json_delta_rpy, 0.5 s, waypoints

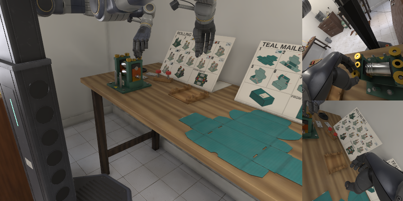R 375 -374 246, 0 0 -100, 94 35 0, 44, tips 15 17 124, 22 76 126, 4 76 126, -13 76 121, -27 78 109. L 441 -24 178, 0 -1 -100, 96 29 -1, 18, tips 16 -30 124, 24 -63 126, 6 -62 125, -10 -42 56, -22 -41 51. Base. Camera -405 -717 411, 74 54 -41, 59 -81 0

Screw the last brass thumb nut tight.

{"right": {"position": {"x": -0.1, "y": -0.2, "z": 0.5}, "thumb": {"thumb_x": 0.2, "thumb_y": -0.2, "thumb_z": 0.0}, "index": {"index_x": 0.0, "index_y": 0.6, "index_z": 0.0}, "middle": {"middle_x": 0.0, "middle_y": 0.1, "middle_z": 0.0}, "little": {"little_x": -0.1, "little_y": 0.1, "little_z": 0.0}}, "left": {"position": {"x": -0.4, "y": 0.0, "z": 0.5}, "rotation": {"roll": 0.5, "pitch": -0.1, "yaw": -21.3}, "grip": 0.03, "thumb": {"thumb_x": -1.3, "thumb_y": -13.8, "thumb_z": -3.9}, "index": {"index_x": -1.5, "index_y": 7.8, "index_z": -2.3}, "middle": {"middle_x": 0.0, "middle_y": 4.5, "middle_z": -1.1}, "ring": {"ring_x": -0.2, "ring_y": -0.2, "ring_z": -0.3}, "little": {"little_x": 0.0, "little_y": -1.0, "little_z": 0.0}}, "base": {"forward": 0.0, "left": -0.1, "turn_left": 0.0}}
